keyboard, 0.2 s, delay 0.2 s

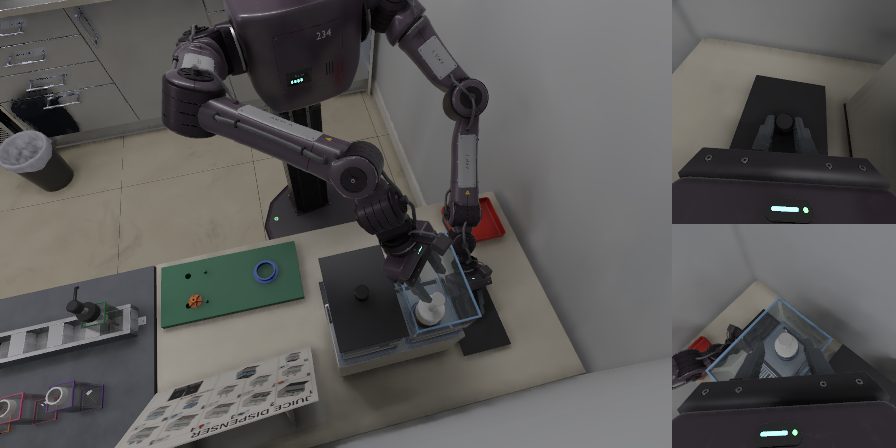R 166 679 232, 52 80 -31, -51 0 -86, 55. L 362 1036 270, 25 63 -74, -95 0 -32, 27. Base. Camera 1068, -2 88 47, 100 2 0

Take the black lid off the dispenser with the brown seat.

L> s1 x13
